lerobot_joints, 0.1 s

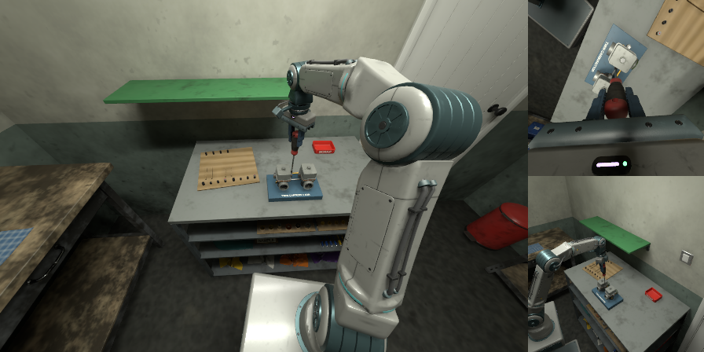R joints 8 22 31 83 -15 76 67, 568 117 287, 4 -4 -100, 68 74 0, 31. Torso joints 509. Camera 3 161 672, 69 9 -72, 13 -99 0
{"j1.pos": 8.0, "j2.pos": 22.2, "j3.pos": 30.7, "j4.pos": 83.3, "j5.pos": -14.5, "j6.pos": 76.3, "j7.pos": 66.6, "grip.pos": 28, "t1.pos": 509.1}

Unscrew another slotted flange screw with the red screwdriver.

{"j1.pos": 12.6, "j2.pos": 22.1, "j3.pos": 35.7, "j4.pos": 84.6, "j5.pos": -15.1, "j6.pos": 74.8, "j7.pos": 38.1, "grip.pos": 21, "t1.pos": 509.1}
